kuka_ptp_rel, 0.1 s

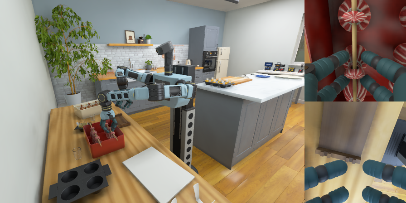R joints 114 44 -106 121 -74 81 61, 387 -120 126, -1 3 -100, -98 -21 0, 15, tips 19 -16 109, 19 16 109, -19 16 109, -19 -16 109. L joints 99 9 -104 61 -77 83 49, 561 37 81, 0 0 -100, 100 -3 0, 14, tips 19 15 131, 19 -15 131, -19 -15 131, -19 15 131. Torso joints 630. Base. Camera 773 888 540, -51 -80 -32, -84 54 -2

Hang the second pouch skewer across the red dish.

R: GRIP(14.8)
L: PTP_REL {A1 0.74, A2 -0.01, A3 0.40, A4 -0.22, A5 0.39, A6 0.86, A7 -0.19}
L: GRIP(13.6)
